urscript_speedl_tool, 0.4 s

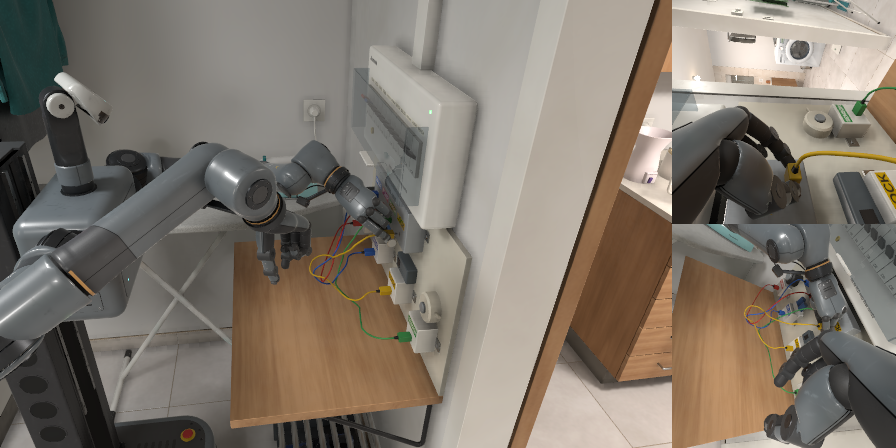R -76 481 678, 4 100 -7, 45 5 89, 18, tips 17 23 123, 26 70 125, 6 44 74, -13 40 66. L 125 542 916, 74 67 9, -28 18 94, 5, tips 18 -32 123, 25 -62 124, 6 -45 64, -14 -43 56. Base. Camera 815, 2 50 87, 100 -3 0

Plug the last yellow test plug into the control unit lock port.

speedl(in_tool([0.000, 0.000, 0.000, 0.00, 0.00, 0.00]), a=5) # right
rq_move(208) # right
set_thumb([0.000, 0.000, 0.000]) # right
set_index([0.000, 0.000, 0.000]) # right
set_middle([0.000, 0.000, 0.000]) # right
set_ring([0.000, 0.000, 0.000]) # right
speedl(in_tool([-0.009, 0.001, 0.009, -0.01, -0.01, -0.02]), a=5) # left
rq_move(255) # left
set_thumb([0.000, 0.000, 0.000]) # left
set_index([0.000, 0.000, 0.000]) # left
set_middle([0.000, 0.000, 0.000]) # left
set_ring([0.000, 0.000, 0.000]) # left
set_base([0.000, 0.000, 0.000])
